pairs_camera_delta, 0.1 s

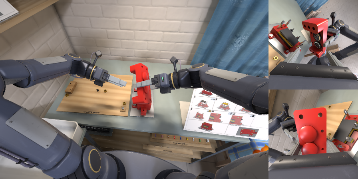R 44 -14 537, -85 16 50, 52 12 84, 82. L -56 -25 539, 91 36 20, 21 0 -98, 96. Base. Head 12 50. Camera 1461, 0 -64 -77

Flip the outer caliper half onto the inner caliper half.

R: position x=+3 y=-9 z=+12 rotation rx=-5.6 ry=+8.2 rz=-4.2 grip=-10 | L: position x=-22 y=+4 z=+19 rotation rx=-2.6 ry=-10.1 rz=+5.8 | base forward=+0 left=+0 turn_left=+0.0
